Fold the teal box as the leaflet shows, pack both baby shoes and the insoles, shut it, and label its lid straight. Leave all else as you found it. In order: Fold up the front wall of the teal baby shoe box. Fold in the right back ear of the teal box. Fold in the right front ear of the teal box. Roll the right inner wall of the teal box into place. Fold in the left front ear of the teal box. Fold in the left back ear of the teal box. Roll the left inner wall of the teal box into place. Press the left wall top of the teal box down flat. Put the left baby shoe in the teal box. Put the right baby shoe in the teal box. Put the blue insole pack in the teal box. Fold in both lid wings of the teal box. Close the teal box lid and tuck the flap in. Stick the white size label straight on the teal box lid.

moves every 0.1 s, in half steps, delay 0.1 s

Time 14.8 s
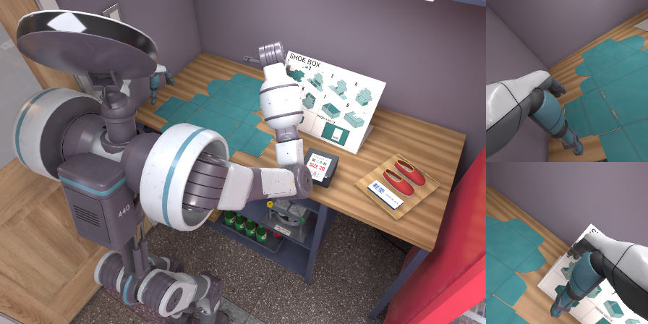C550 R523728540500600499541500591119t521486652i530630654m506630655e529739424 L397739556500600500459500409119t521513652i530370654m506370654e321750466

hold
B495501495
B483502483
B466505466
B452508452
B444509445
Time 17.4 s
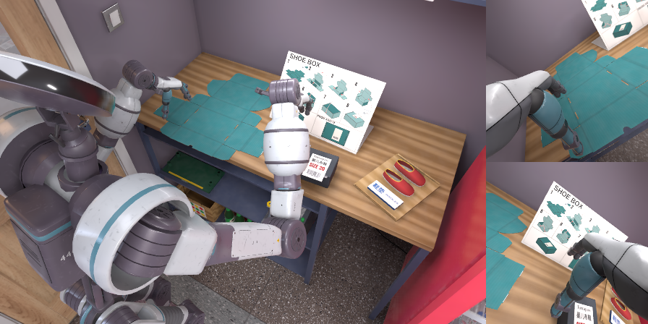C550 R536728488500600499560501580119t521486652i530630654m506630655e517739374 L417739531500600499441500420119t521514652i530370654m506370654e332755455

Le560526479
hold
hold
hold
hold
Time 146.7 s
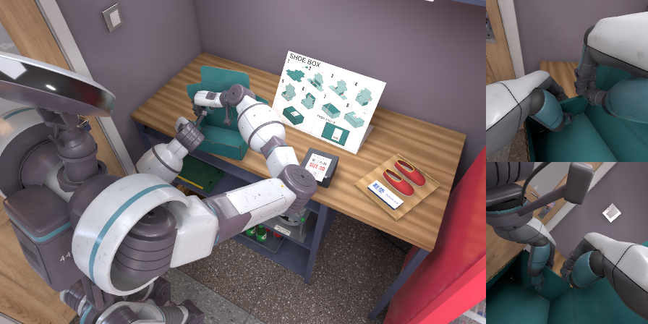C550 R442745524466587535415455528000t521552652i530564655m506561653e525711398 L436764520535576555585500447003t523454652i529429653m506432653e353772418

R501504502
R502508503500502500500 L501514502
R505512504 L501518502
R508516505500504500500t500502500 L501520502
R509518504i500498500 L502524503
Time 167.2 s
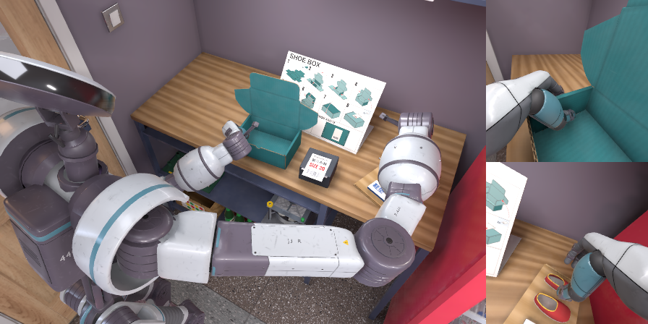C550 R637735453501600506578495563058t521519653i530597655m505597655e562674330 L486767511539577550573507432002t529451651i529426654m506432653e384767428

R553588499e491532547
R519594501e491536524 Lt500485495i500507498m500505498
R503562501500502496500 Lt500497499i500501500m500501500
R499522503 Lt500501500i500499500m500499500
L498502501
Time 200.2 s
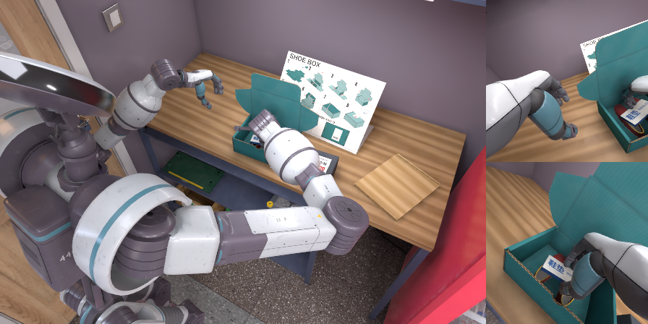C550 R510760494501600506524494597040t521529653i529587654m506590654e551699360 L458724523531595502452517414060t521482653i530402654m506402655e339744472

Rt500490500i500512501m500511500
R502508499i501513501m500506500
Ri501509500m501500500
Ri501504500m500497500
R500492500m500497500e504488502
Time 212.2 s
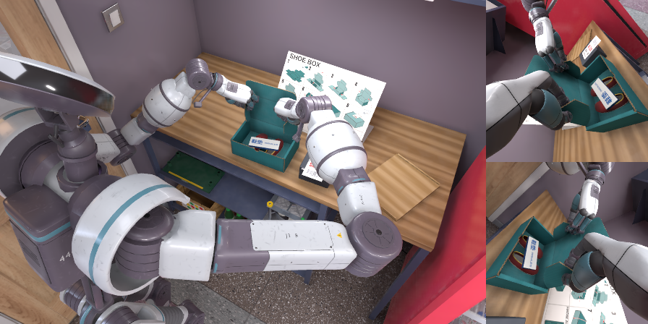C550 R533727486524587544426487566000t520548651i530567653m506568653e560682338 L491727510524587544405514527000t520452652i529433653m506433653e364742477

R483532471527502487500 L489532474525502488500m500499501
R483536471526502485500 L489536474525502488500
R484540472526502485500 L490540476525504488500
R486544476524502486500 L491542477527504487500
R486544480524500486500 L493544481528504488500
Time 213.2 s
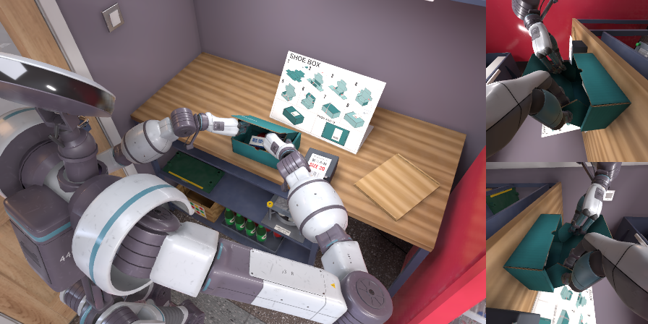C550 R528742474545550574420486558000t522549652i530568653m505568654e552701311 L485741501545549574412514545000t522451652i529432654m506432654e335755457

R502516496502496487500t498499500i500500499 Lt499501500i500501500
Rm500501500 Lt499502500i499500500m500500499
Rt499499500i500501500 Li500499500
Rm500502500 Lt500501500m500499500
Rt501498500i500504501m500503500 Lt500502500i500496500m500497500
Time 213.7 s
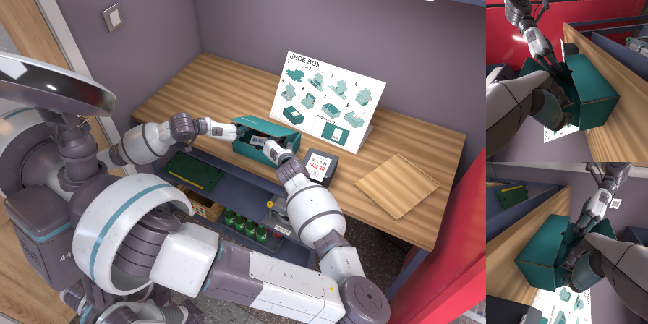C550 R528745473547545576417492555002t520546652i530569653m505569654e551703309 L484744501547545576413508549002t521454652i529431654m506432653e330753458

Rt501492500i500508501m500509500 Lt500508500i500492500m500491500
Rt501489501i500509501m500510501 Lt501511501i500491501m500490501
Rt501488501i500507501 Lt501511501i501493501
Lt501506501i501496501m500496501
Rt500499500i500502500 Lt500500501
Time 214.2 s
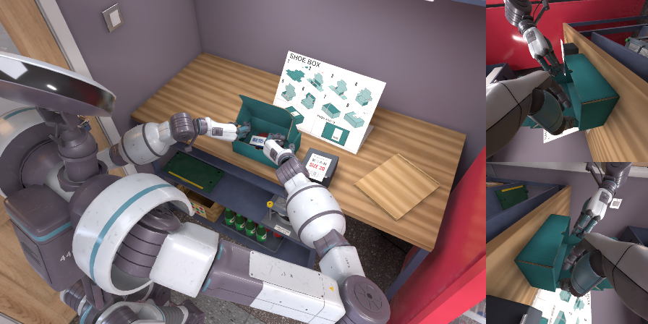C550 R528745473547545576417492555024t521534653i530578654m505579654e551703310 L484744501547545576413508549024t521466653i530422654m506421654e330753458

Rt500502500 Lt500498500
Rt500503500i500501500 Li500499500
hold
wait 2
R480476470499506505500i500501500m500501500 L479482473492498498500t500501500i500499500m500498500
R464452442496512514500t500499500i500502500m500503500 L458464448480494493500t500502500i500498500m500497500e478516462
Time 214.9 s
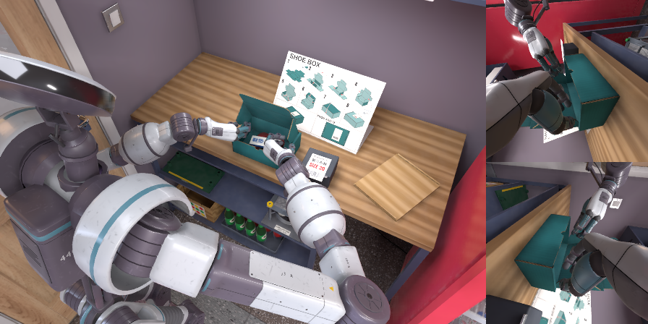C550 R528745473547545576417492556024t522535653i530580654m505580654e551703310 L484744501547545576413508549024t521464653i530420655m506420654e330753458

R462436443494522525500 L452460454464488486500t500505500i500495500m500495500
R473440470491532533500t500498500i500502500e485524490 L458470480451484480500t500502500i500498500m500498500
R484448496488538539500t500498500i500502500m500502500e486536520 L469484507444482480500t500504500i500496500m500496500
R492452510488540542500t500498500 L473492521444482480500t500501500i500499500m500499500
R494454510488538542500t500497500i500502500m500502500 L475494524444482480500t500505500i500495500m500495500
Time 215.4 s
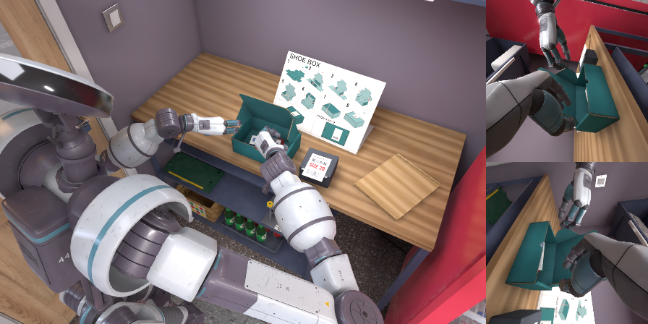C550 R520731464549562561437477574029t521533653i530583654m505583654e547707304 L473737494546565561411535530033t521468653i530415655m506415654e325756449

R491452505487538540500t500498500 L473492521445482477500t500502500i500499500m500499500
R492450502488538539500t500497500i500503500m500503500 L471490517445482477500t500505500i500496500m500496500e508524458
R493452504488540539500i500502500m500502500 L472494519446482479500t500501500i500499500m500499500e513524455
R495454508488540542500t500497500i500503500m500503500 L474494522446482479500t500505500i500495500m500496500e515522459
R496450509488538542500 L475494524446482479500t500501500i500499500m500499500
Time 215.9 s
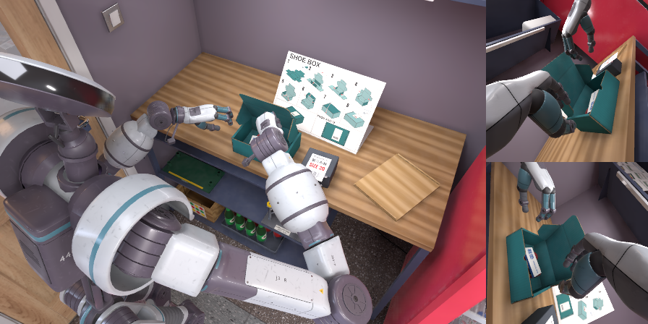C550 R518720464539584538476470592036t521530653i530586654m505586654e546716317 L467736498553579532418557494041t521473653i530411655m506411654e326761440

R496454509487538540500t500497500i500503500m500503500 L475500521444482480500t500505500i500496500m500496500
R493450511488538539500t500498500i500501500m500501500 L478498522445482481500t500501500i500499500m500499500
R487442521488538539500t500497500i500502500m500502500 L481500523445484481500t500505500i500496500m500495500
R483436538488534535500 L485504525445484481500t500501500i500499500m500499500
R474430562493522523500 L491508528443486482500t500504500i500496500m500496500e540518477
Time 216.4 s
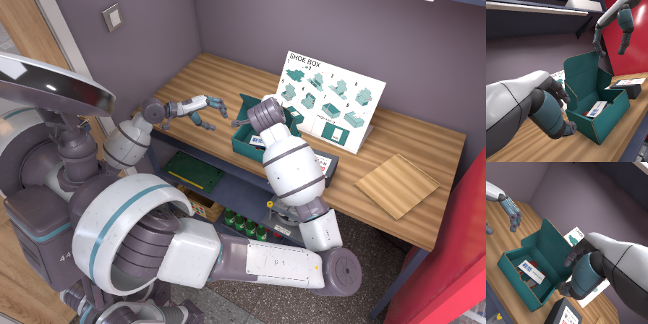C550 R515708467515597520517477596042t521527653i530589654m505589655e545718337 L462736502564577501432557453050t521477653i530407655m506407654e331766432

R467430582496510509500 L498510532444488484500t500501500i500499500m500499500e546516484
R461432592 L508512533447490485500t500504500i500496500m500496500
R462436594e481454622 L512512532450492486500t501501500i500499500m500499500
R468456600 L518516531451494487500t501504500i500496500m500496500
R477480606 L521518532452496489500t500501500i500499500m500499500
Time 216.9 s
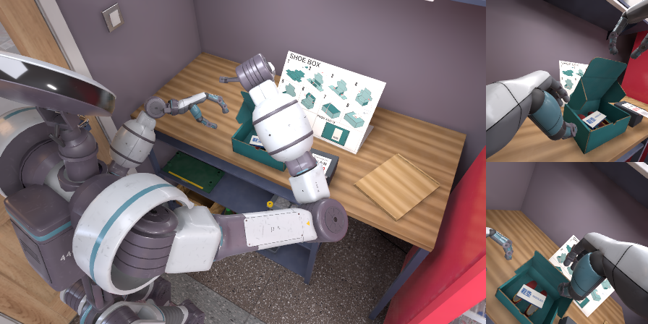C550 R507691488509598516525482595044t521526653i530590654m505590655e542711370 L463738508574562473444535425056t521480653i530404655m506403654e341769428

R485510613 L524520532453496488500t500505500i500496500m500496500
R494522608 L524520532453496488500t500501500i500499500m500499500
R498522571 L523520531452496489500t500504500i500496500m500496500e533500513
R500510528 L522518529452496489500t500501500i500499500m500499500e508492525
L525520527453496488500t500504500i500496500m500496500e509492523
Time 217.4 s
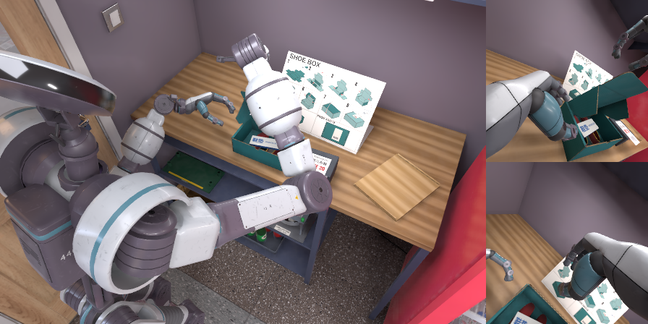C550 R505693511510598516525482595044t521526653i530590654m505590655e534707390 L469742516580538453448505415064t521484653i530400655m506399654e352769431

L530522524454494490500t500501500i500499500m500499500e521496513
L548532514459496489500t500504500i500496500m500496500e519498512
L558540503467496491500t500507500i499493500m500494500e518498510
L542530501481498495500t500510500i499490500m500491500
L518512499493498500500t500511500i500489500m500489500
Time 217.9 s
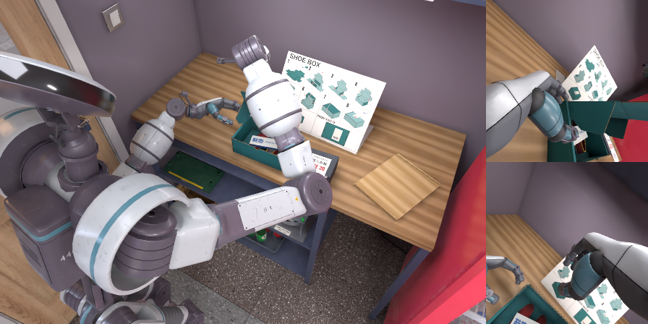C550 R505693511510598517525481595044t521526653i530590654m505590655e534708389 L480748519583513446449479416076t521490653i530393655m506393654e355768436

Lt500512500i500489500m500489500
Lt500512500i500489500m500489500
Lt501509500i500491500m500489500
L500500500t501510499i500491499m500489500
Lt500511497i500490497m500489498
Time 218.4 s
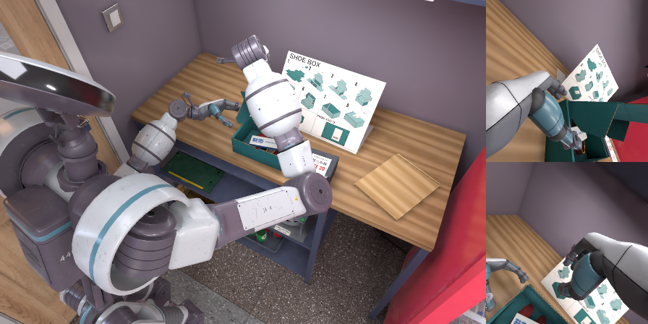C550 R505693511510598517525481595044t521526653i530590654m505590655e534707389 L481749518584513447450478416111t521507653i530376655m506376655e356768436

Lm500492498
hold
L502500499
R497514495 L514506492
R495532491 L529512483e499500498
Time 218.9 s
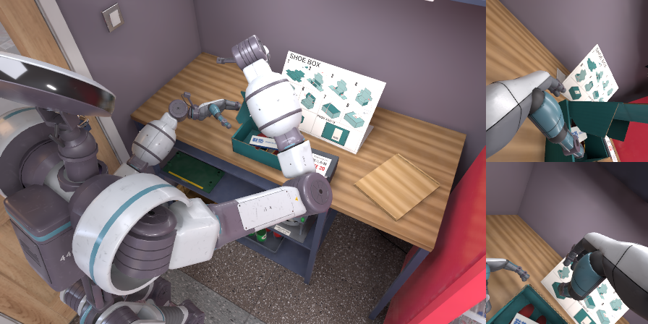C550 R505693511510598517525481595044t521526653i530590654m505590655e534707389 L481749518584513447450478416119t521517650i530367652m505367653e356768436

R493544488 L539516475e489498504
R495540487 L537516476500498500500e493498504
R494528490 L528512481
L518508487
L511504491
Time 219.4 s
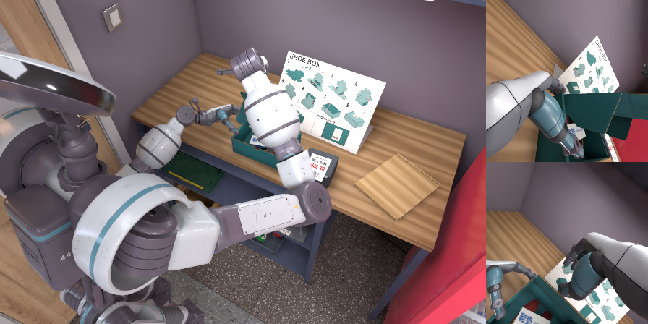C550 R503701508510598517525481595044t521526653i530590654m505590655e533713385 L489752513584513447451478416119t521517650i530367652m505367653e356768436

R500502500 L508504490
R494508490 L505504492
R486516476
R482522466
R482522466
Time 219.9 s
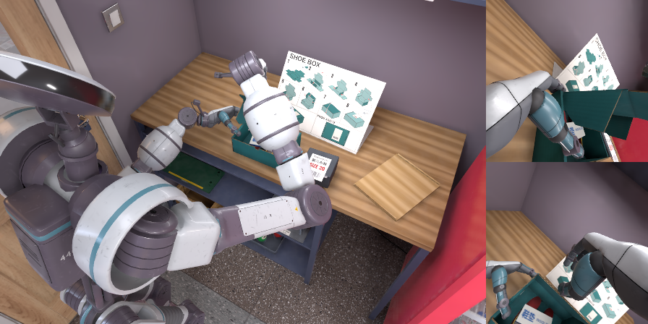C550 R502703505510598517525481595043t521526653i530590654m505590655e533714383 L491753512584513448451478416119t521517650i530367652m505367653e357768434

R481522467
R481522467t501499501
R481522467
R483522468e505512474 Lt500499500
R485530471
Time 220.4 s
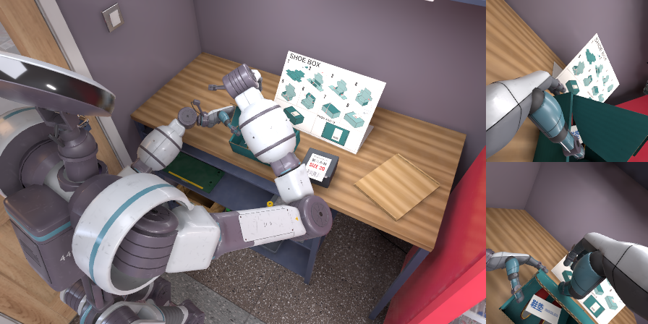C550 R496709496510598517525481595043t522527654i530590654m505590655e534720376 L491753511584513447451478416119t522518650i530367652m505367653e357768434

R488530475t500498500
R489538481t500497500 Lt499499500
R491542484
R494544490507500496500t501491501
R495540491517500490500t502489501
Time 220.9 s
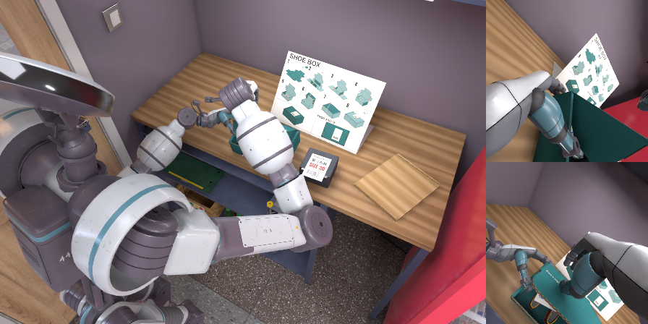C550 R494717491511598518525480595038t521531652i530590654m505590655e533724369 L491753511584513448451479416119t520518650i530367652m505367653e357768434

R495532491527500487500t501489501 Lt501498501
R497516490532500483500t501493501
R494510490534500482500
R494510490534500480500t500497501
R495510491534500480500 Lt501500500
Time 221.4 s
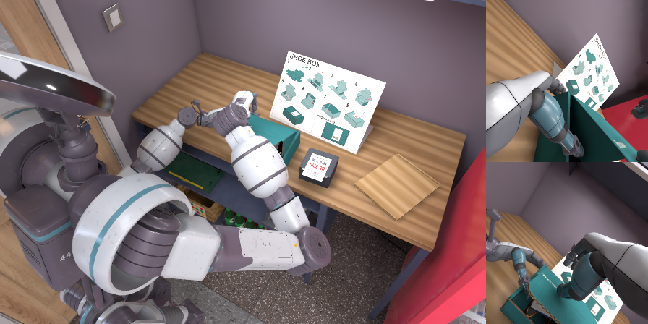C550 R493721490523589539521456587047t522522654i530590654m505590655e531732358 L491753511584513447451478416119t521516650i530367652m505367653e357768435

R496510493535500481500t500499500e484534437
R499516498527500487500t500500499e485528451 Lt502500500
R503524505517498490500 Lt502501500
R504520507509498495500t501500500
Rt501499501
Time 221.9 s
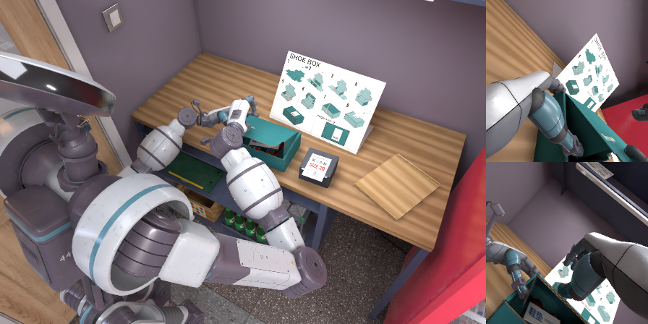C550 R493724490533575557513436576045t521524653i530590654m505590655e527739346 L491753511584513447450479416119t520516650i530367652m505367653e357768435

Rt501500501 Lt503501500
hold
hold
hold
Rt501499500 L490498506
R502500503498502501500 L479498512
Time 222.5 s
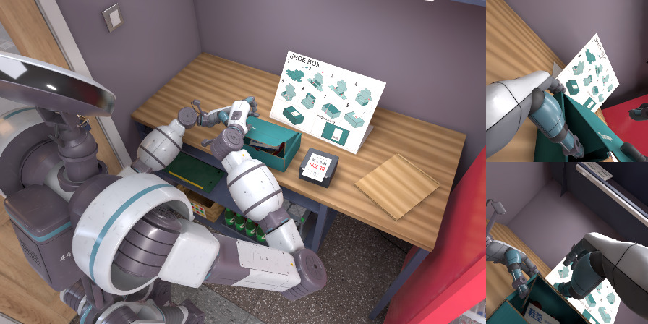C550 R493724491533575558513436575044t521526654i530590654m505590655e527740344 L491753512584513447450479416119t521517650i530367652m505367653e357768435

R507486517488502507500 L472496516
R516470530478500513500 L476498514t502499500
R522460541470500516500 L483498510
R524466544466500518500 Lt500499500
R524468544466500518500 Lt498500500
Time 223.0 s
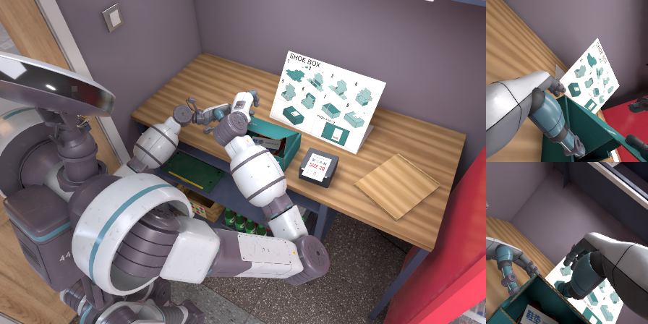C550 R496720495527584548518447583044t522525654i530590654m505590655e530734355 L486752515584513447451478416119t524517650i530367652m505367653e354767436

R524468544467500519500e515440584
R525472546469500518500t499500500e511440582
R527476549468500517500
R527482549468500517500
R525478546471500517500t500501500
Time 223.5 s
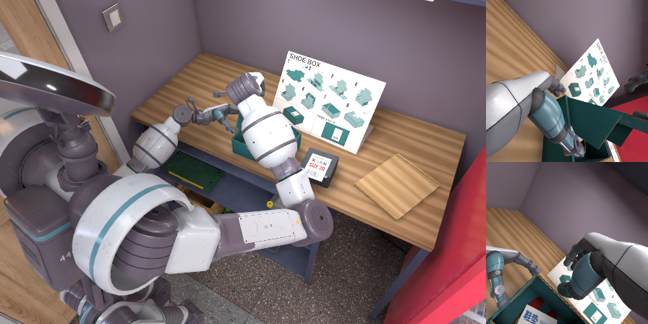C550 R502714505513597521524476594044t521525654i530590654m505590655e534719376 L485752514584513447451478416119t522517650i530367652m505367653e354768436

R511470519486500508500
R496460489502500499500 L500500500
R490452467512500493500
R489452465515500494500
R491470477
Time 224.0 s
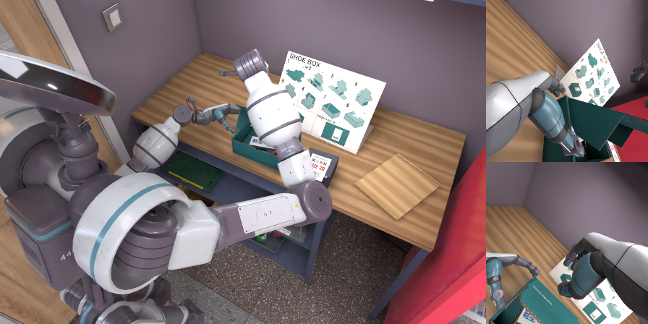C550 R503706508508599512525486596044t521526654i530590654m505590655e534712384 L485752515584513447451478416119t522517650i530367652m505367653e354768436

hold
hold
hold
hold
hold
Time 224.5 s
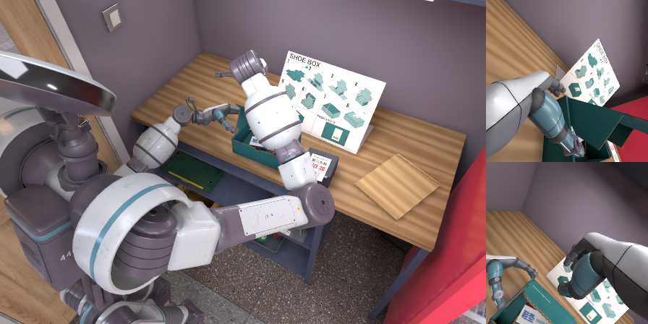C550 R502702505509598516525482595044t521526654i530590654m505590655e535712383 L485752515584513447451478416119t522517650i530367652m505367653e354768436

hold
R500498500 L501500497
hold
hold
L500498500
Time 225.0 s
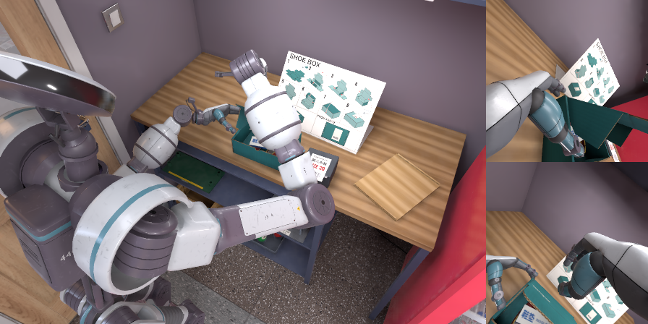C550 R502702505509598516525482595044t521526654i530590654m505590655e535712383 L486752514584513447451478416119t522517650i530367652m505367653e354768436

hold
hold
R498504492 L507504489497492495500t500502499i500498499m500498499
R495506487 L516506479497484490500e497514455
R492508482 L522508471497478490500t500504498i500496498m500496498e486514453
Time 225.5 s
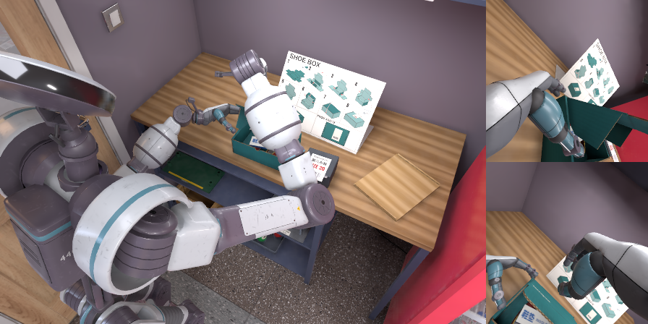C550 R502702505509598516525482595044t521526654i530590654m505590655e535712382 L486752514585512449452478415119t522517650i530367652m505366653e354768434

R492504482502498499500 L523502472496476493500t499501499i500499499m500499499e480510463
R491508484 L524502474499474498500t499503498i500497498m500497498e490510464
R492510486 L525502479501476502500e503510461
R491506484 L518496487502484503500e510506473
R493508483 Le505504488
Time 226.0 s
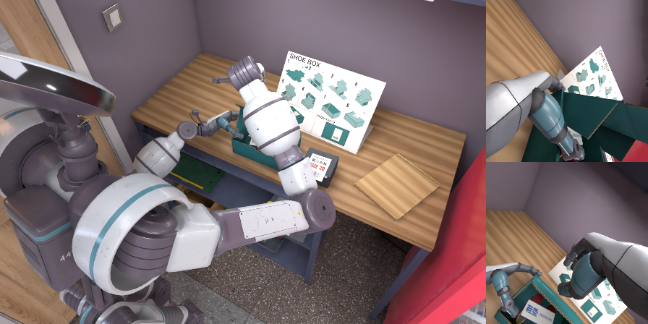C550 R500704501509598517524481595044t521526654i530590654m505590655e536714379 L492753509594508467469479407119t521521648i530363649m505362650e352771424

R491514480 L500502500500498500500
R487520478
R486520476 L501498502
R489522477
R490524478
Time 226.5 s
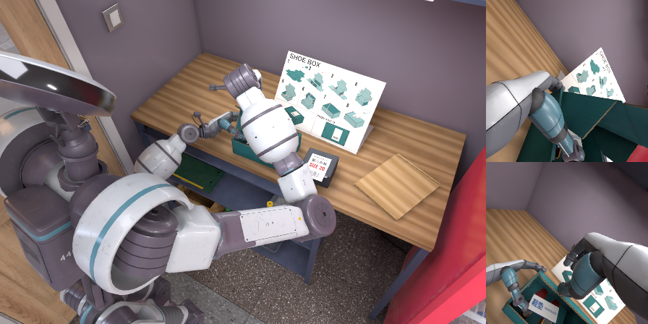C550 R497707496509598517524481595043t521526654i530590654m505590655e536718375 L493753508595509470473479406119t521522647i530362649m505361650e352772423

R491528480t500499500e503510477
R490530483 L500500500t501501500
R492532486t500497500
R495524491 Lt503501500
Rt501496500 Lt505500500
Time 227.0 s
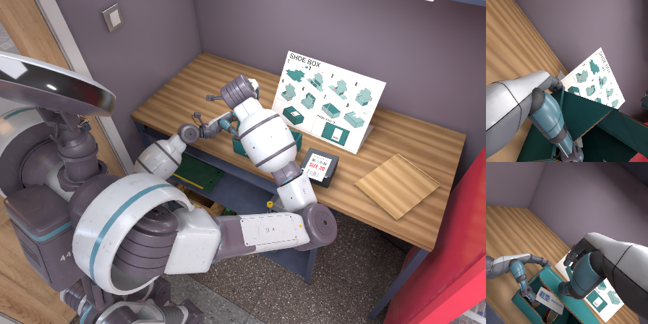C550 R495713491509598517524481595041t521528653i530590654m505590655e536721370 L493753508595508470472480406119t518523647i530361649m505361650e352771423

Rt501495500
Rt502494500 Lt507500500
Rt502494501 Lt507500500i500501500
Lt504498501i500503501m500501500
L500496500t502492503i500506502m500503501e493496511
